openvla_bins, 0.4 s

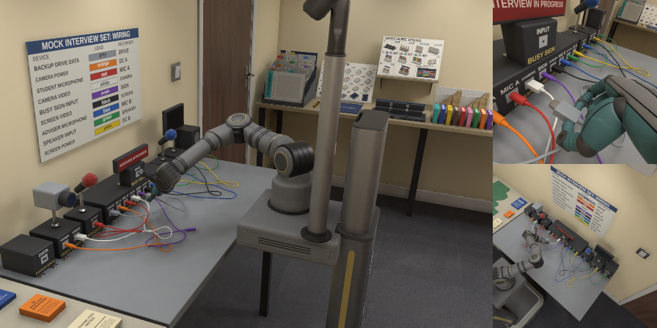R -331 124 1649, -56 71 43, 26 -34 90, 8, tips 16 24 91, 15 51 91, 5 38 53. Base. Camera 806, 4 -93 -36

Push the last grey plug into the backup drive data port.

125 130 122 127 136 131 0 126 121 132 126 134 133 128 128 127 128 128 128
